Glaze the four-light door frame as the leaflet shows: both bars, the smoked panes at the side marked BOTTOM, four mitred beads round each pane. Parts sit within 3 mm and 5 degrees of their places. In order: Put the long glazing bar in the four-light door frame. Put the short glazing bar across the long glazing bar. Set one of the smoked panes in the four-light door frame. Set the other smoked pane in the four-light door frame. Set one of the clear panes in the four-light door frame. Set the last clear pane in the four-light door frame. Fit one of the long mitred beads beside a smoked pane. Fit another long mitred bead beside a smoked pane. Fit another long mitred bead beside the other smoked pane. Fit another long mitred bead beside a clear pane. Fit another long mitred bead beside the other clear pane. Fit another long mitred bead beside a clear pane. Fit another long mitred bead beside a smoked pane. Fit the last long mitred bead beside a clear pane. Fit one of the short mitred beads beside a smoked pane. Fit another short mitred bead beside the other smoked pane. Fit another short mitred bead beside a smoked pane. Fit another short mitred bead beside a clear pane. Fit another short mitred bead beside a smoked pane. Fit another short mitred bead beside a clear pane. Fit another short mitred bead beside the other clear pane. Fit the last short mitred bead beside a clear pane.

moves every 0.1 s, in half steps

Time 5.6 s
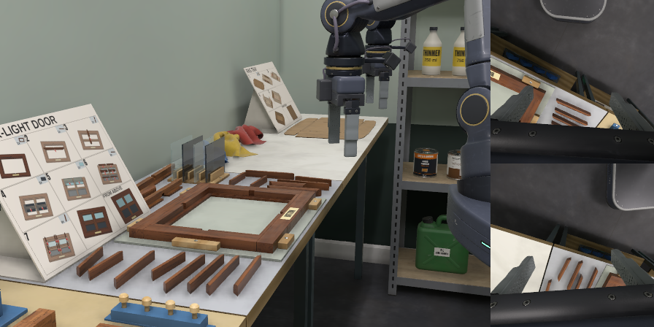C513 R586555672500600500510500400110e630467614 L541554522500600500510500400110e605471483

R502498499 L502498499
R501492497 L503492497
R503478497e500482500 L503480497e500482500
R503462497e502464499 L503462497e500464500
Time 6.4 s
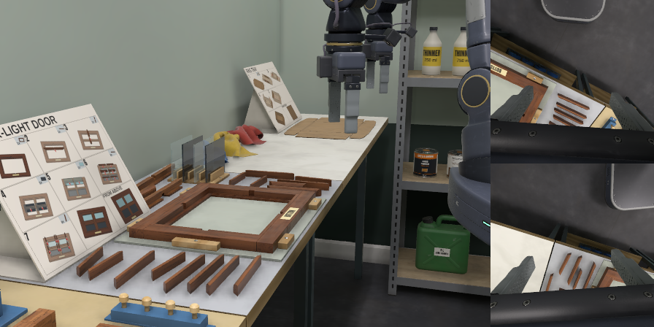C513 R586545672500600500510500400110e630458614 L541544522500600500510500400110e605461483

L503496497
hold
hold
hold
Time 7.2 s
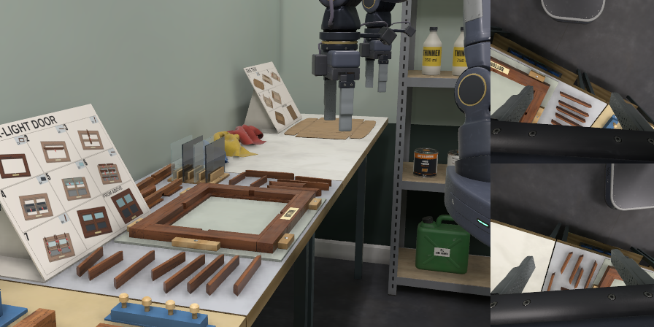C513 R585545674500600500508500400110e628457615 L537544524500600500508500400110e601461484

B537480485
B545476481
B552472478
B557469475
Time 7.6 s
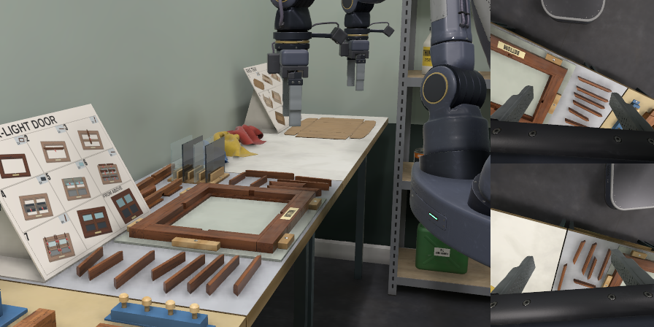C513 R572545686500600500503500400110e613457624 L516544540500600500503500400110e580461495

B560467474
B562466473
L502498499 B561467474
B556470476
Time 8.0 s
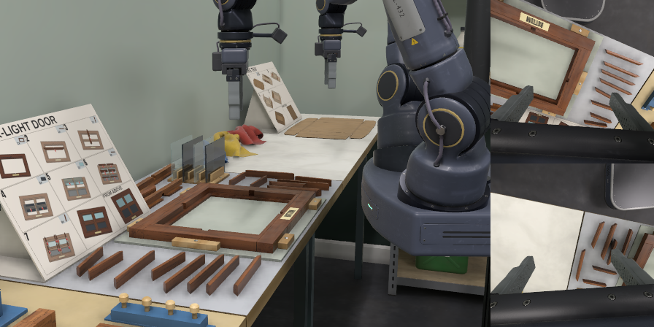C513 R557545703500600500495500400110e594457638 L490544561500600500495500400110e552461512

B551472478
R505496496 B544476481
B536481485
B526486489
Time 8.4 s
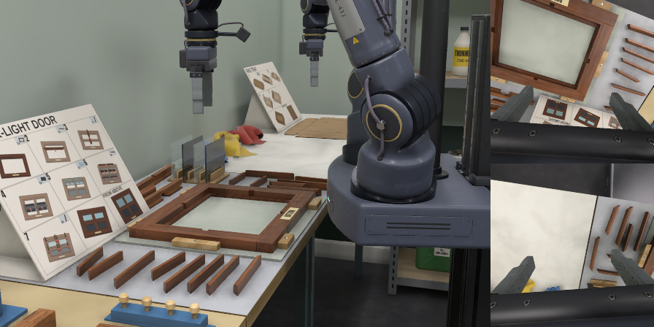C513 R547545716500600500490500400110e581457649 L474544577500600500490500400110e531461525

B515492494
hold
hold
hold
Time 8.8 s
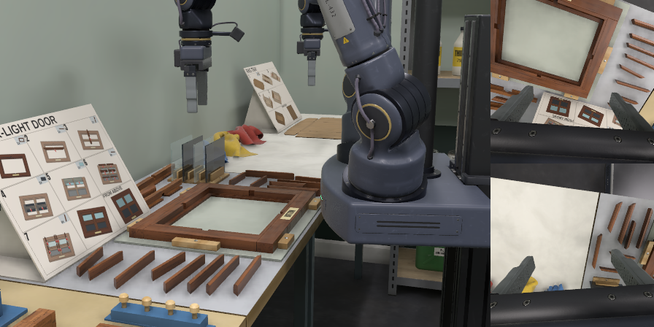C513 R547545717500600500490500401110e578457651 L473544579500600500490500401110e527461528

hold
hold
hold
hold
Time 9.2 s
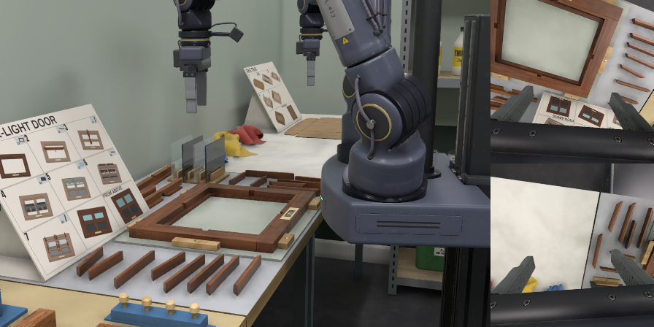C513 R546545717500600500490500401110e578457652 L472544579500600500490500401110e527461529

R488502490500500500460 L501504480500502500460
R468510482500498500460 L497514463500508500460
R437520468500490500460 L492524434500528500460
R411528457500480500500 L490530416500548500500
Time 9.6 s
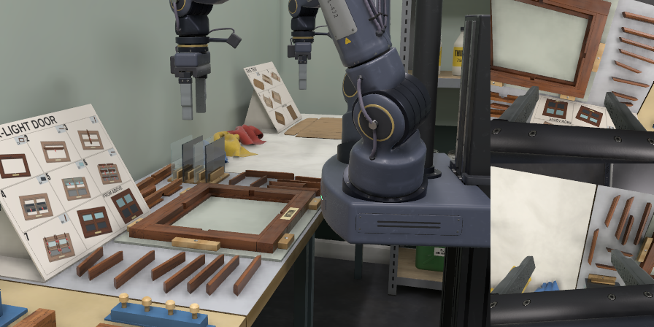C513 R540547715500600500492500400110e577457653 L471547573500600500482500402095e527461525

R390534445500466500500 L492532411500564500460
R383536444501454502460 L491530420500570500460
R378538443501446502460 L493528424500572500500
R377540440501440502460 L492528422500574500500
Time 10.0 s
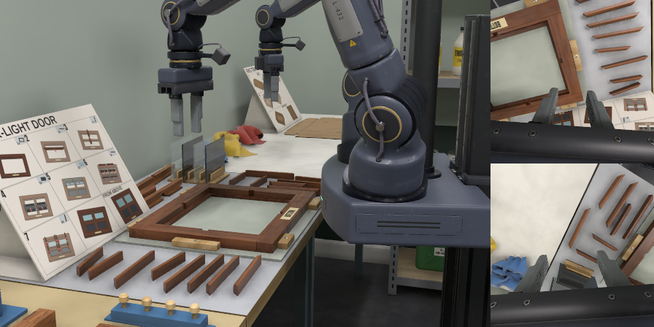C513 R513556702501600500527500404070e571461661 L469554554500600500434500425040e527461515

R375540440501440502460 L492528422500574500500
R377538440501440502460 L494530421500574500500
R377538441500440500472 L492528422500574500500
R380538443500440500500 L492528422500574500500
